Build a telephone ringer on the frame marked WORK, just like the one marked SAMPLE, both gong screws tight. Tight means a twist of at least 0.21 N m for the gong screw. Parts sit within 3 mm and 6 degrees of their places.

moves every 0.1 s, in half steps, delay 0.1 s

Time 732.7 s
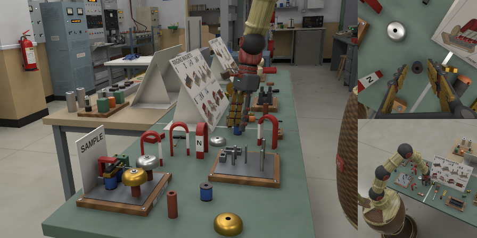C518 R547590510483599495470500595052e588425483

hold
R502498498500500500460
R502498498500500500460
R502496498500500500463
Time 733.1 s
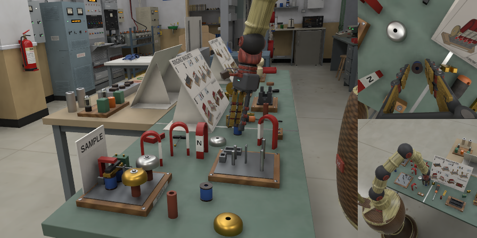C518 R547589510484599495470500595037e588425483

R502496498
hold
hold
hold
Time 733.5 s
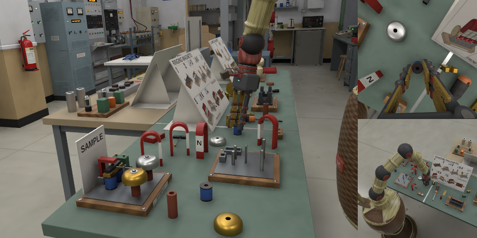C518 R547590510484599495470500595028e588425483

hold
hold
R504484497
R504472497
R502452498
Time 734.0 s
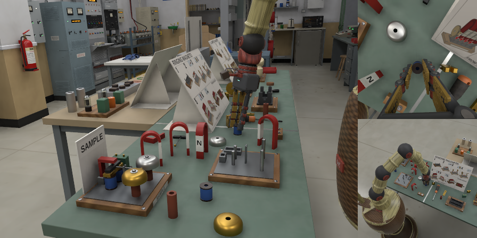C518 R547589510484599494470501595027e588425483

R501440494500496500500
R497424474500490500500
R491420447500486500500
R482436410500484500500
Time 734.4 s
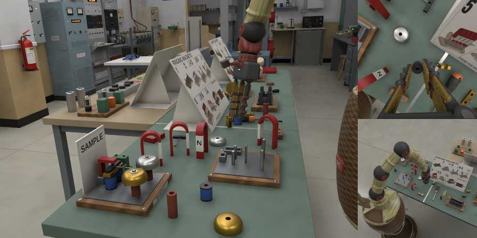C518 R547578508484599494467500594027e592417477

R475462383500484500500
R472484369498482498500
R472494367498482498500
R473498367498482500500
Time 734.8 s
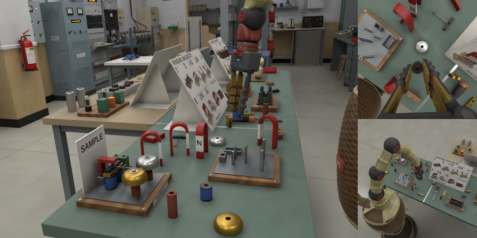C518 R542569488485599494457499590027e592409462

R473498367498484502500
R473496367496484503500
R474496369496484501500
R477498382496484501500
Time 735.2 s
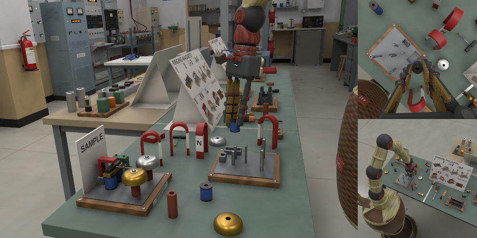C518 R536570461486599492447499585027e588407448

R480500402496486501500
R487506433
R493508463498496500500
R497506486498498500500
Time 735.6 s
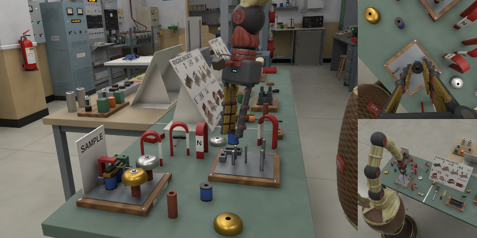C518 R532570441487599490439500579027e585407438

R499500496
hold
hold
hold
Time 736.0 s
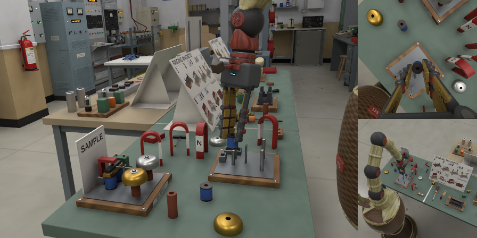C518 R531571439487599489438501579027e583408437

hold
R503498505
hold
hold
hold
